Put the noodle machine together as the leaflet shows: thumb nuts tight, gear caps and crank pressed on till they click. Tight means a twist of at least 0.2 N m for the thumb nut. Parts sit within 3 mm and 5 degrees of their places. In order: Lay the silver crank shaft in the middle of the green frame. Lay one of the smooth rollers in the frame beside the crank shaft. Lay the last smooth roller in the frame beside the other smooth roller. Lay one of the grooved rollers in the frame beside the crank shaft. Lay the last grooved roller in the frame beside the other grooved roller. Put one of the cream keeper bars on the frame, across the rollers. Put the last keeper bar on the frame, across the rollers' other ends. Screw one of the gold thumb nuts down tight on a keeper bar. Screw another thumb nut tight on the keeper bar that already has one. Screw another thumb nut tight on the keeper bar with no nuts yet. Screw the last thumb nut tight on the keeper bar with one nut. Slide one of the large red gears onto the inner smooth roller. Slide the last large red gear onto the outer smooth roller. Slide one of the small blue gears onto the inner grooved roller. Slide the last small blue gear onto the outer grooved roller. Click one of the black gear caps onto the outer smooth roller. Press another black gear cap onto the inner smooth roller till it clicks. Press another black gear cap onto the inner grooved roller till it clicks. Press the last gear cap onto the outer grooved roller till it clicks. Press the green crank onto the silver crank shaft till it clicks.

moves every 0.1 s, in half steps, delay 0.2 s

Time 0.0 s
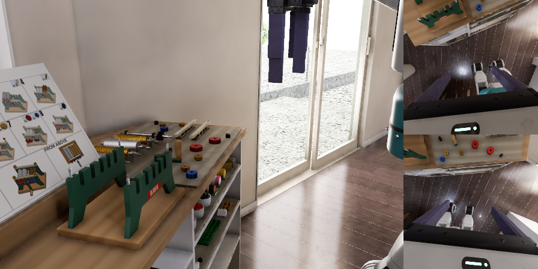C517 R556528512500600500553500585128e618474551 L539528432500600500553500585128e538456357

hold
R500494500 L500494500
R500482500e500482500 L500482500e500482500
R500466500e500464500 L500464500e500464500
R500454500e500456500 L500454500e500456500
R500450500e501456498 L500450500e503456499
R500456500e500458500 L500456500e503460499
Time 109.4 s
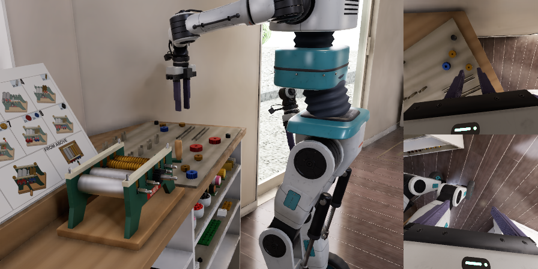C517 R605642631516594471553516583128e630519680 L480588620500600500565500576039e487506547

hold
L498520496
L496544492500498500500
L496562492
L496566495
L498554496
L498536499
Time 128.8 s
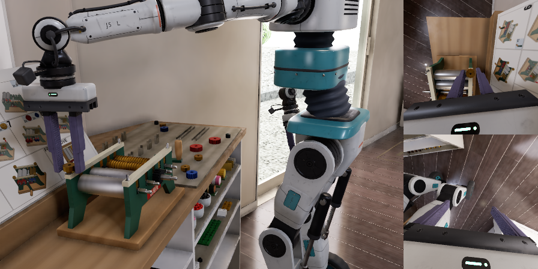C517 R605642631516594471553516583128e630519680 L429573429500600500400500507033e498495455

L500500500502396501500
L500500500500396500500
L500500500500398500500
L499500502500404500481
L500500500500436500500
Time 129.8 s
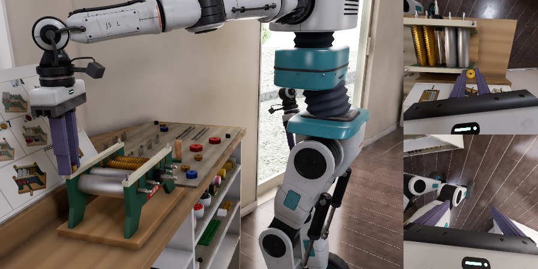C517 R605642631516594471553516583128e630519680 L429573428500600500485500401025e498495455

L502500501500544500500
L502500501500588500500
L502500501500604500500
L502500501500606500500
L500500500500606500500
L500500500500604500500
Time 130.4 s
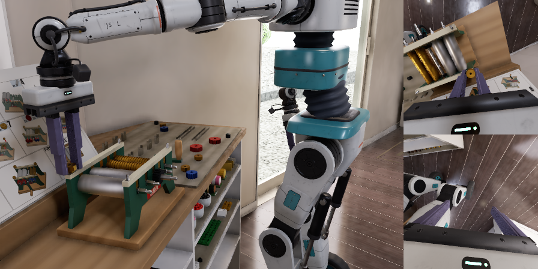C517 R605642631516594471553516583128e630519680 L429573428500600500438500422025e499496455

L500500500500604500500
L500500500500604500500
L500500500500604500500
L500500500500604500500
L499500502500602500500
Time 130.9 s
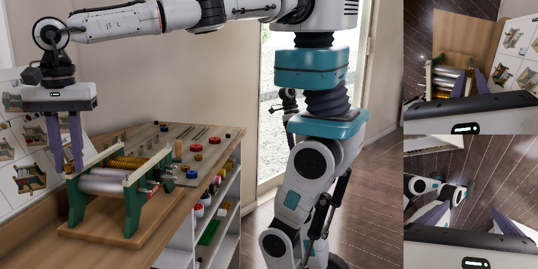C517 R605642631516594471553516583128e630519680 L429573429500600500401500510025e498496455

L499500502500602500500
L499500502502604501500
L499500502502604501500
L499500502500604500500
L499500502502604501500
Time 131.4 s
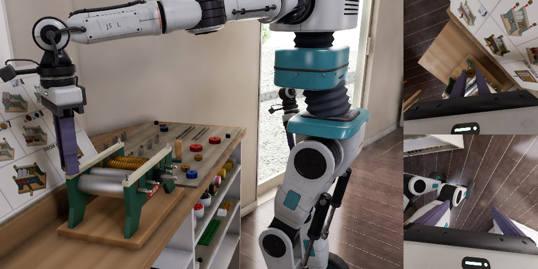C517 R605642631516594471553516583128e630519680 L429573428500600500454500589025e499496455

L499500502502604501500
L499500502502604501500
L499500502502602501500e501494498
L498500503502602501500
L498500503500604500500
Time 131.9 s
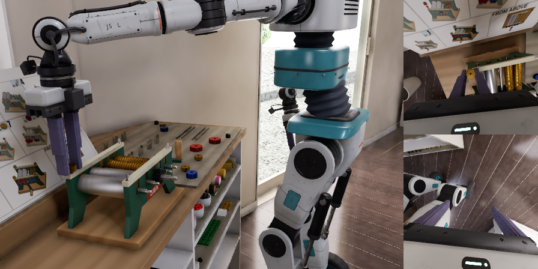C517 R605642631516594471553516583128e630519680 L429573428500600500549500587025e499497455

L498500503500604500500
L499500502500604500500
L499500502500604500500
L501500503500604500500
L501500503502604501500
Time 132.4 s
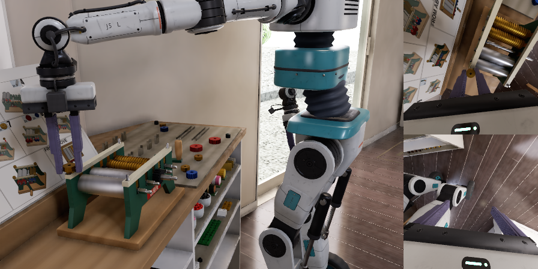C517 R605642631516594471553516583128e630519680 L429573428500600500600500507025e498496455

L501500503502604501500
L501500503500596500510
L501500503500562500508
L501500503502520501500
L501500503502464501500
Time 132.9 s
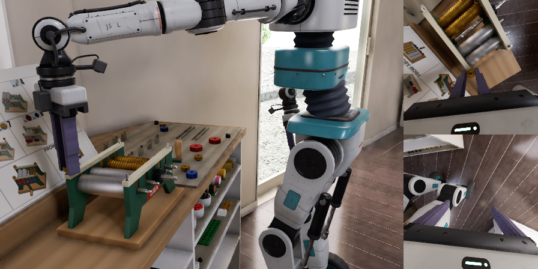C517 R605642631516594471553516583128e630519680 L429573428500600500562500422025e499496455

L501500503501418498500
L501498498501400498500
L500500500500396500500
L501500498500396500500
L501500498500396500500e498492499
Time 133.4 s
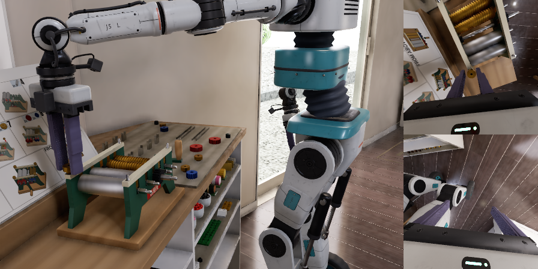C517 R605642631516594471553516583128e630519680 L429573429500600501588500452033e498497455

L501500498500396500500
L500500500500398500500
L500500500501398498500
L500500500501396498500
L500500500500396500500
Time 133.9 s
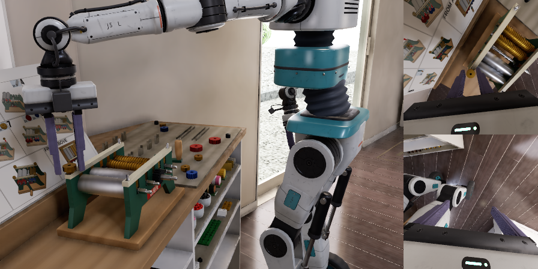C517 R605642631516594471553516583128e629519680 L429573428500600500583500555033e498496455

L500500500500398500500
L500500500500398500500
L502500501501396498500
L500500500501396498500
L500500500500396500500
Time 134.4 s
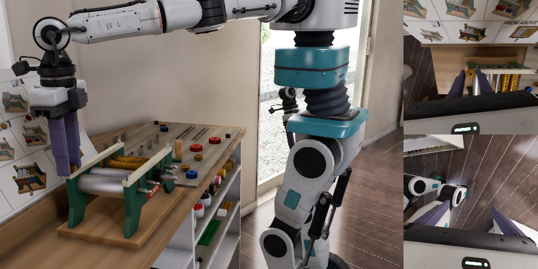C517 R605642631516594471553516583128e629519680 L429573429499600500509500600033e499496455

L499500502500398500500
L501500498500398500500
L500500500500396500500
L500500500500396500500
L500500500500396500500
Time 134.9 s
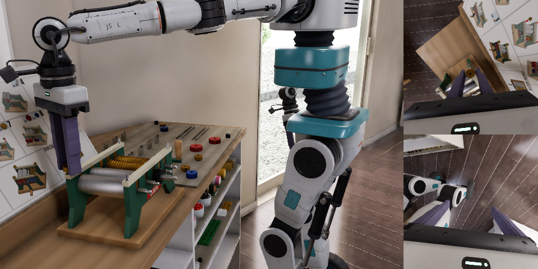C517 R605642631516594471553516583128e629519680 L429573429500600500422500562033e498496455

L500500500500398500500
L500500500500398500500
Re499500502 L500500500502396501500e500492500
L500500500502396501500
L500498500500396500500
